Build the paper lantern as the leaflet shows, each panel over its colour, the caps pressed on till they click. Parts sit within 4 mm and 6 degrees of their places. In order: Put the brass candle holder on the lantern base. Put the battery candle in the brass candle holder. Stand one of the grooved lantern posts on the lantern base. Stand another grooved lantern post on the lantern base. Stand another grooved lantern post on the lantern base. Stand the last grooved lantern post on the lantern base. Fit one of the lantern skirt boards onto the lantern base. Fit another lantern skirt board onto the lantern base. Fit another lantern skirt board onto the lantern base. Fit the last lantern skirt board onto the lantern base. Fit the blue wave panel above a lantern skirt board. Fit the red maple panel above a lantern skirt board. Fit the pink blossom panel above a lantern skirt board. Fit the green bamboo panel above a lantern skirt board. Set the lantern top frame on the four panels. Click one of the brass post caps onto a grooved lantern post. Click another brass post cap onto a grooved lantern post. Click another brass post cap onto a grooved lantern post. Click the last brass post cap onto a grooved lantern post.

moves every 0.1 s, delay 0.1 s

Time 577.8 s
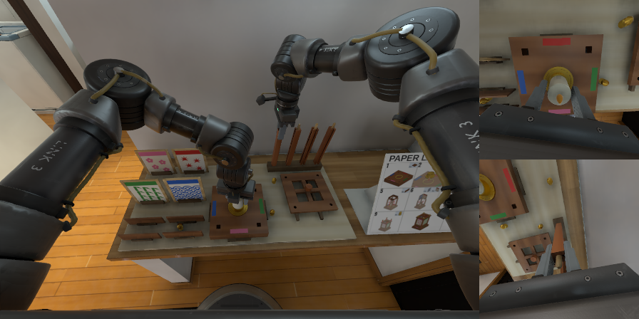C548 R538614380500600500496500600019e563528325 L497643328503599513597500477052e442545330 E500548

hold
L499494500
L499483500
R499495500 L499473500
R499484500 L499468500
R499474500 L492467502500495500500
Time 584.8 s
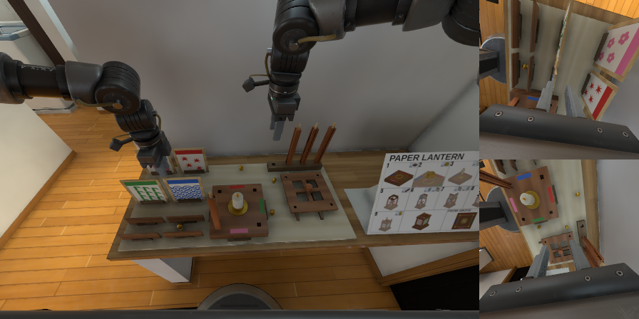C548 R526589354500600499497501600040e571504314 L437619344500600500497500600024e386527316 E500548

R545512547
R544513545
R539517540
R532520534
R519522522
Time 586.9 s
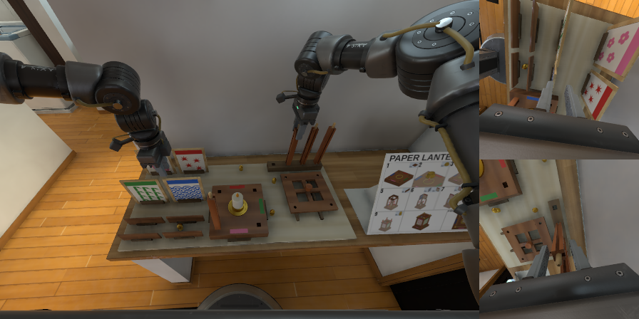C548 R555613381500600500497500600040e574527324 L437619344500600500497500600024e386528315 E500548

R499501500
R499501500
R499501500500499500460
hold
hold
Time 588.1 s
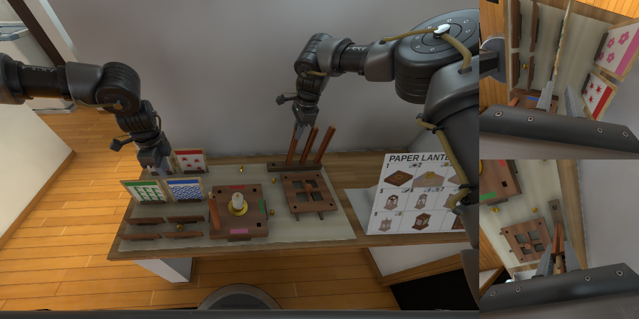C548 R555614381500600500496500600019e575528324 L437620344500600500497500600024e386528316 E500548

R499470500
R498471498
R493472490
R487477478
R479482463
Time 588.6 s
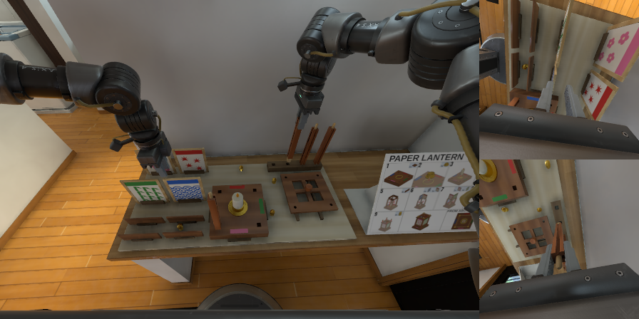C548 R554602379500600500496500600019e575521322 L437620344500600500497500600024e386528316 E500548

R473486452e523475484
R468490444e520476484
R468494442e516483487
R467497442e513491492
R468499442e507494494
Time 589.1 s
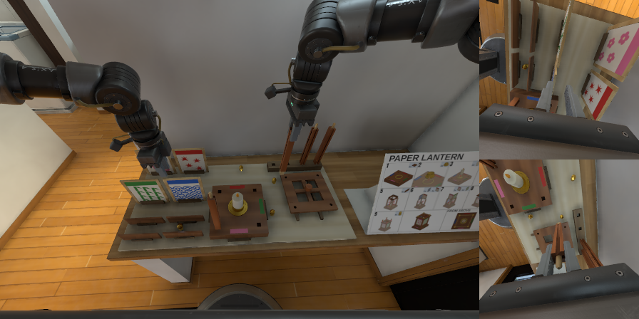C548 R540595354500600501496499600019e583510315 L437620344500600500497500600024e386528316 E500548

R468500442e502496497
R467502441e496496498
R467504442499501500500e490496501
R468507444e484498502
R471511450e482502505
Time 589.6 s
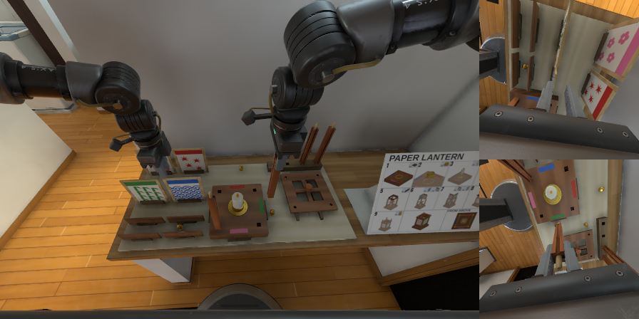C548 R524595326500600501497499600019e580507314 L437620344500600500497500600024e386528316 E500548

R476516458e481506506
R484518474e487509507
R492519487
R496514496
R498508499
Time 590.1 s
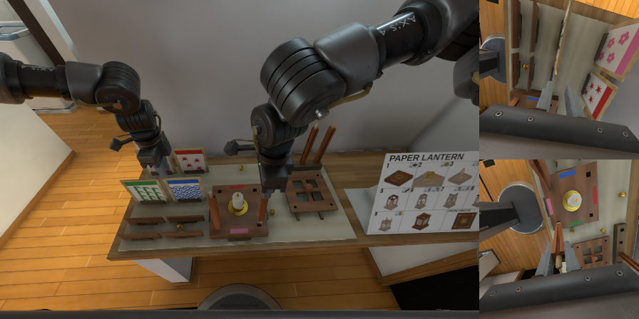C548 R516603311500600500497500600019e571509317 L437619344500600500497500600024e386528316 E500548

hold
R499501500
R499501500
hold
hold
hold
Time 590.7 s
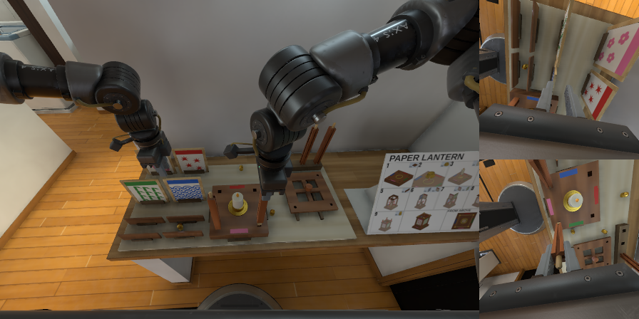C548 R515604311500600500497500600019e570510318 L437619344500600500497500600024e386528316 E500548

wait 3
R499505500
R500511500
R500516500
R499517500
R499517500
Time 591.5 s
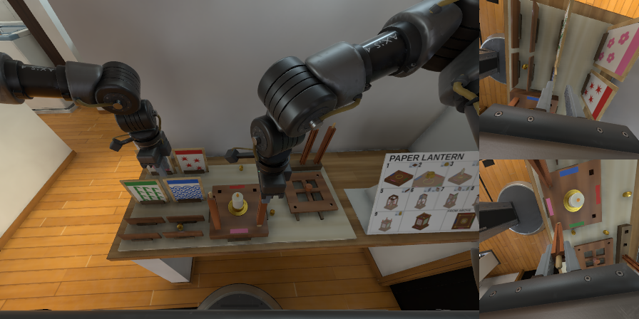C548 R516608311500600500497500600019e570513319 L437619344500600500497500600024e386528316 E500548

R499514500
R499509500
hold
hold
hold
R499501500500499500515
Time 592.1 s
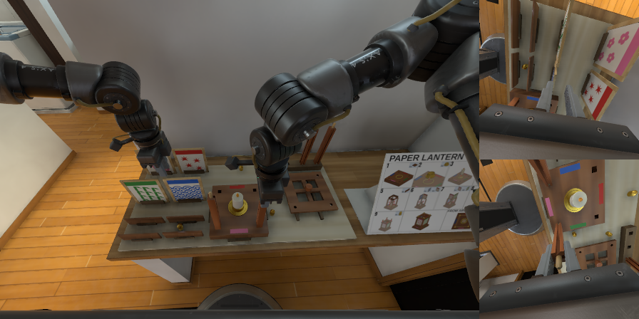C548 R516613311500600500497500600019e568517321 L437619344500600500497500600024e386528316 E500548

hold
hold
hold
R499494501
R499482501
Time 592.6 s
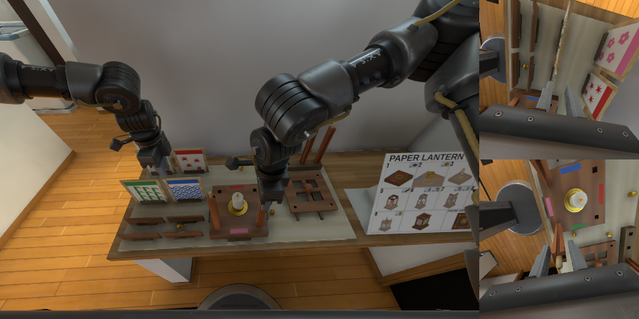C548 R516613311500600500496500600034e568517321 L437619344500600500497500600024e386528316 E500548

R499471501
R499467500e513474486
R500466501e514473484
R503465504
R512468513499500500506
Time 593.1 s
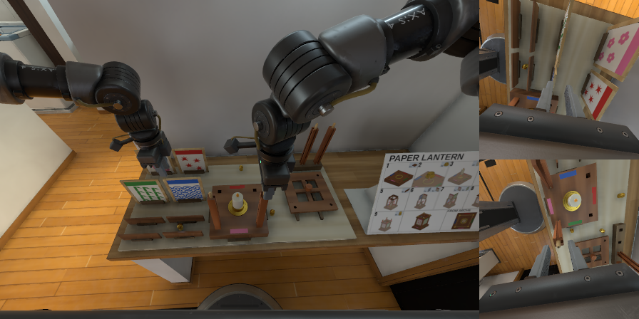C548 R516598311500600500496500600034e571507316 L437620344500600500497500600024e386528316 E500548

R524472526
R535480538
R542489544e539495486
R545496547e533494485
R545499548e529498488
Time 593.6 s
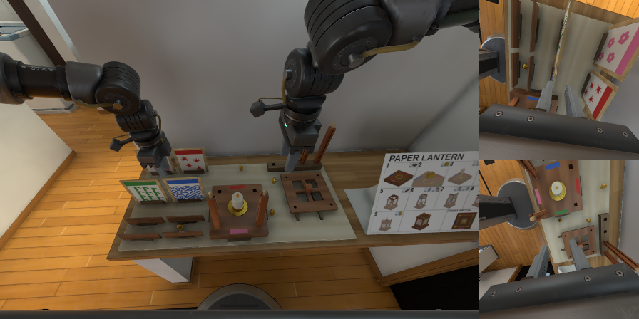C548 R531587326499600499496501600040e585502309 L437620344500600500497500600024e386528316 E500548

R544501548
R544504547
R546507548
R546508549
R546509548
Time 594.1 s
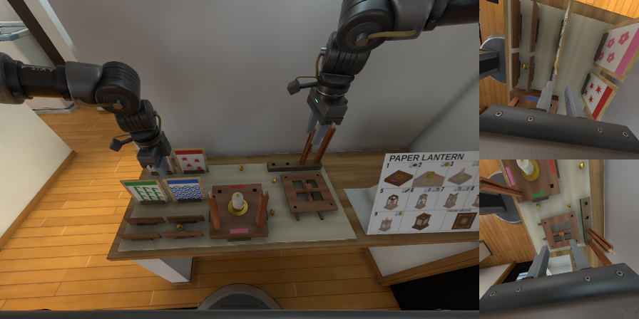C548 R555588350499600499496501600040e595504307 L437619344500600500497500600024e386528316 E500548

R544509547
R544511548
R544513548
R541517544
R535519538
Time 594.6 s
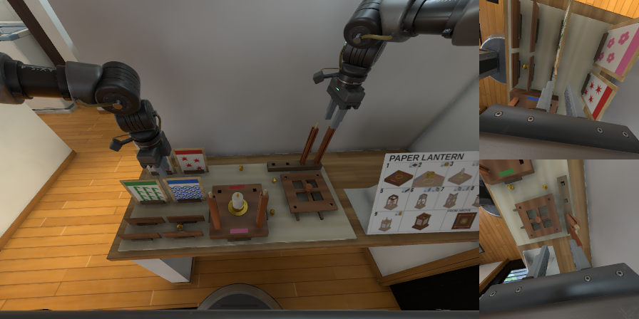C548 R578593372499600499496501600040e593511312 L437619344500600500497500600024e386528316 E500548

R524521528
R512522515
R503518506
R500511502
R499505500
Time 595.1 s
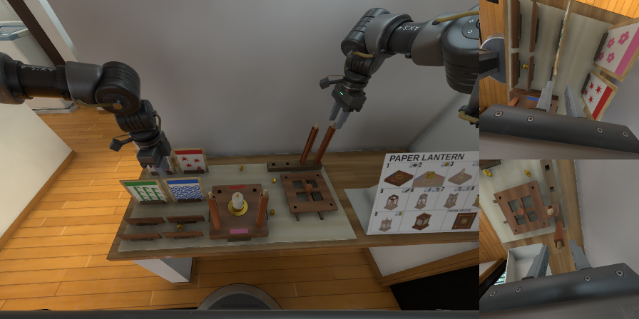C548 R587602382500600499496501600040e587522319 L437620344500600500497500600024e386528315 E500548

hold
hold
hold
R499512500
R500523499501501499500
R500529499e514522503
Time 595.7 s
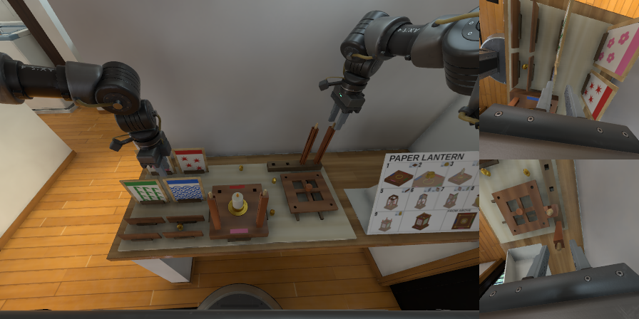C548 R587604382500600500496500600040e588523319 L437619344500600500497500600024e386528316 E500548

R500525500
R499517500
R499508500
hold
hold
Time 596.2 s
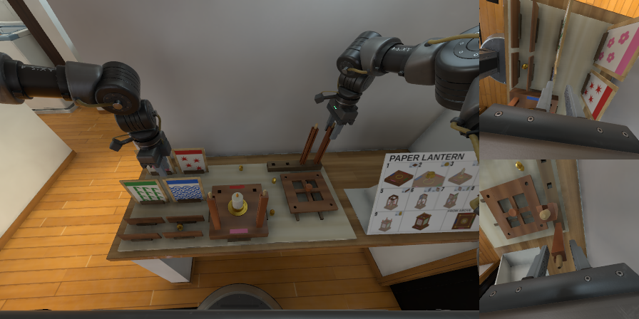C548 R587614381501600500497500600040e591530320 L437619344500600500497500600024e386528315 E500548

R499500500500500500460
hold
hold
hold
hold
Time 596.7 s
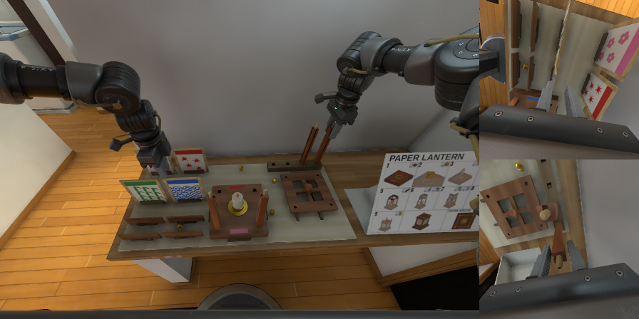C548 R587614382501600500497500600025e591530320 L437619344500600500497500600024e386528315 E500548

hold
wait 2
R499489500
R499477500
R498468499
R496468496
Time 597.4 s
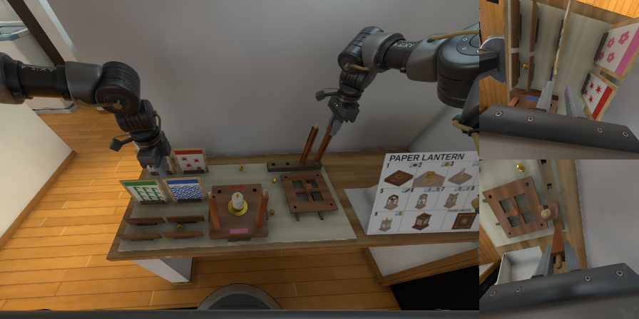C548 R587610382500600500497500600020e591527320 L437620344500600500497500600024e386528315 E500548

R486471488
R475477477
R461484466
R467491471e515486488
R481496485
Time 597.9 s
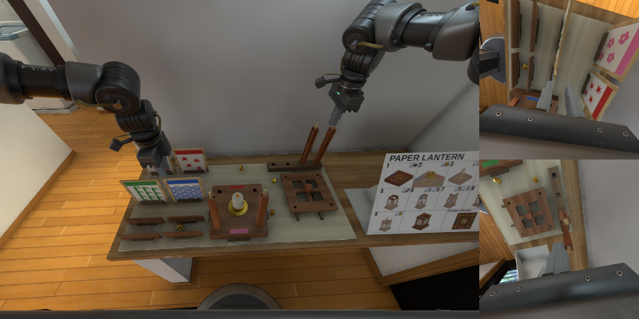C548 R579597374501600501497499600000e594517315 L437620344500600500497500600024e386528316 E500548

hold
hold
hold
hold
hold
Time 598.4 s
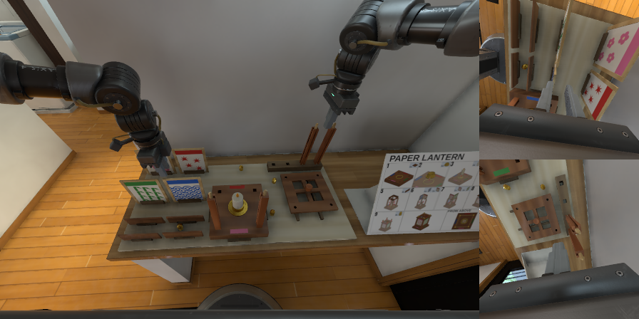C548 R574596370501600500497500600000e595515313 L437620344500600500497500600024e386528315 E500548

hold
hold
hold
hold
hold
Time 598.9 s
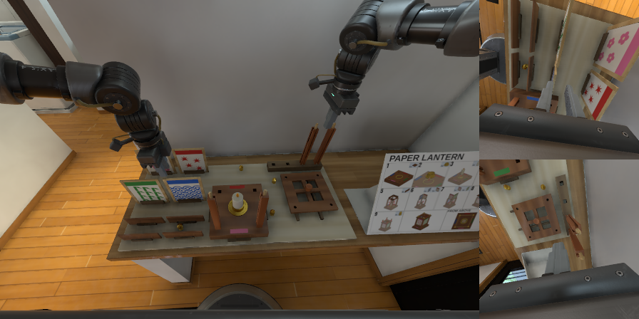C548 R574596370501600500497500600000e595515314 L437620344500600500497500600024e386528316 E500548

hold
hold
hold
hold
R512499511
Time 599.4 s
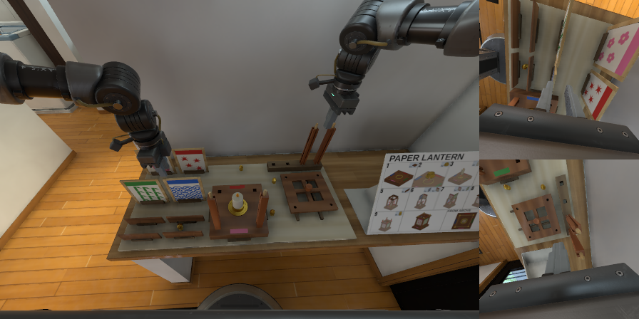C548 R574596370501600500497500600000e595515314 L437620344500600500497500600024e386528316 E500548

R524498523500500500540
R530503529
R527509527
R518516518
R508519509
